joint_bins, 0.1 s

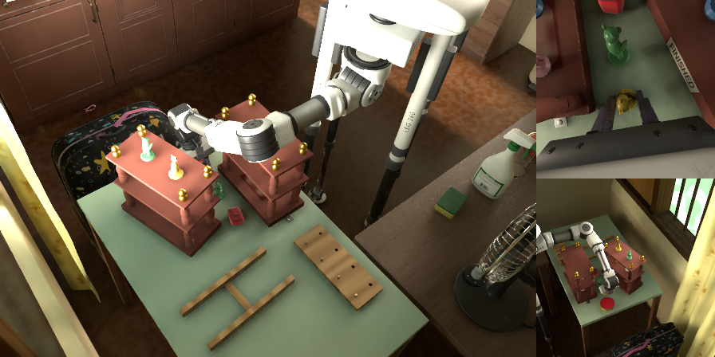R joints 17 92 117 96 -91 -88 -3, 510 -358 18, 13 40 -91, 94 -33 -1, 36. Torso joints 664. Base. Camera 1296 242 1276, -56 -26 -79, -49 87 5

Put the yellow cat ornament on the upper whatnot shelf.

128 129 127 129 127 127 128 60 128 128 128 128
